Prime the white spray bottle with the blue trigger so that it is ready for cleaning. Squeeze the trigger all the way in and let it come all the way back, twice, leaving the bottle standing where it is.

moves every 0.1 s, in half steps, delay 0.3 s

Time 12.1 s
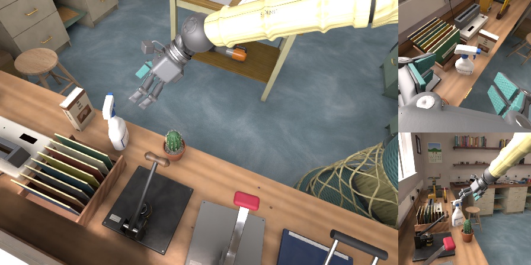C556 R465616363431570482496521598112e607525335

hold
hold
hold
hold
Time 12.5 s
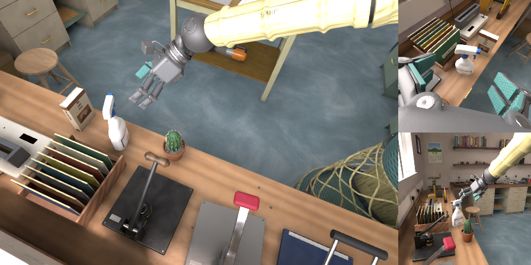C556 R465616363431570482496521598112e607525335

done
